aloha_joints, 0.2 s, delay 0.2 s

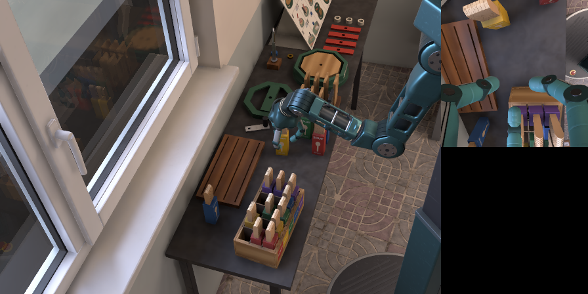R joints -47 8 109 -28 -80 -143, 397 256 197, 9 3 -100, -99 -10 -9, 45, tips 0 -31 153, 26 15 153, -26 15 152. Torso joints 811. Base. Camera -703 859 1527, 64 -23 -73, -42 -90 -9
[-0.820, 0.139, 1.904, -0.482, -1.403, -2.500, 0.30, 0.000, -0.031, 0.153, 0.026, 0.015, 0.153, -0.026, 0.015, 0.152, 0.811, 0.000, 0.000, 0.000]

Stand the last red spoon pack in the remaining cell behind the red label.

[-0.673, 0.155, 1.883, -0.698, -1.612, -2.194, 0.30, 0.000, -0.031, 0.152, 0.026, 0.015, 0.152, -0.027, 0.015, 0.152, 0.811, 0.000, 0.000, 0.000]
